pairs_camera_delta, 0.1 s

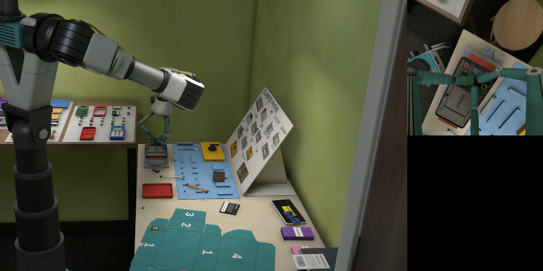R -191 43 2042, -17 91 37, 98 13 13, 9, tips 0 -9 166, 11 5 167, -11 5 167. Base. Camera 1677, 4 -92 -39

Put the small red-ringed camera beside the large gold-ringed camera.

position x=+0 y=+0 z=+0 grip=-9 thumb thumb_x=+0 thumb_y=+0 thumb_z=+0 index index_x=-4 index_y=-1 index_z=-2 middle middle_x=+3 middle_y=-1 middle_z=-2 | base forward=+0 left=+0 turn_left=+0.0
